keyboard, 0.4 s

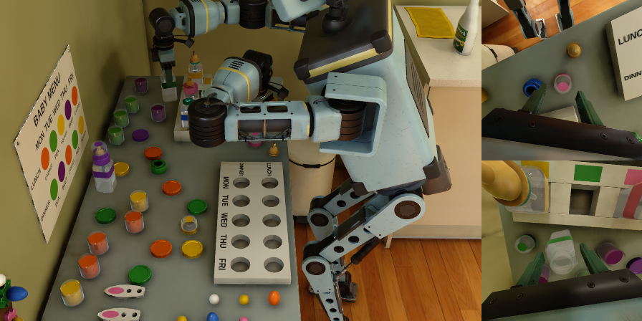R -251 971 1641, 0 100 0, 27 0 -96, 68. L 45 981 1385, 0 100 0, -60 0 -80, 57. Base. Camera 1050, 0 63 78, 100 0 0

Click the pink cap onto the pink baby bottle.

R> f8
